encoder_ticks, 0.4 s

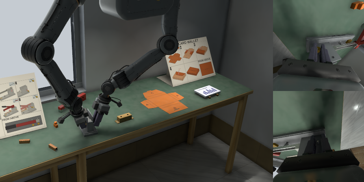R joints -18 -7 -59 63 15 -38 -33, 88 167 60, 9 34 -93, -97 24 0, 22. L joints -21 50 -61 89 9 -8 -39, 106 233 63, 31 -39 -87, 88 -22 41, 14. Torso joints 678. Base. Camera -1145 941 970, 68 -58 -45, -63 -77 4
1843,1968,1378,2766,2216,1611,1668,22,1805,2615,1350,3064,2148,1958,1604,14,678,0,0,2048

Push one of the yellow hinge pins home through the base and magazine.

1838,1977,1381,2782,2206,1617,1669,22,1809,2617,1349,3062,2134,1968,1610,33,678,0,0,2048
